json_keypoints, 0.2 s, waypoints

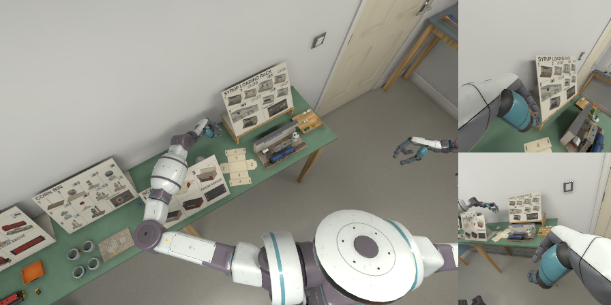R 446 -506 1156, -32 61 -73, 90 43 -5, 9, tips 21 37 153, 24 79 155, 9 54 93. L 720 358 1122, 0 -71 -71, -100 0 0, 0, tips 22 -44 153, 24 -72 155, 9 -55 93. Base. Camera -15 329 2392, 43 -1 -90, -10 -99 -4
{"right": {"points": [484.4, -578.5, 1243.5, 432.4, -512.0, 1157.0, 458.7, -499.5, 1155.7], "thumb": [21.1, 37.1, 152.9], "index": [23.6, 78.9, 155.0], "middle": [8.6, 54.5, 92.9]}, "left": {"points": [720.0, 442.9, 1206.4, 709.8, 358.1, 1121.5, 729.8, 358.0, 1121.6], "thumb": [21.9, -43.6, 153.4], "index": [24.4, -72.3, 155.2], "middle": [8.7, -54.7, 92.8]}, "base": [0.0, 0.0, 0.000]}

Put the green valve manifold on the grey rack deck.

{"right": {"points": [494.6, -566.5, 1230.7, 449.0, -495.9, 1143.8, 476.2, -485.6, 1142.8], "thumb": [21.0, 37.2, 152.9], "middle": [8.6, 54.5, 92.6]}, "left": {"points": [720.1, 443.0, 1205.1, 709.8, 358.2, 1120.3, 729.8, 358.1, 1120.3], "thumb": [21.8, -43.6, 153.4], "index": [24.4, -72.2, 155.2], "middle": [8.7, -54.7, 92.9]}, "base": [0.0, 0.3, 0.000]}
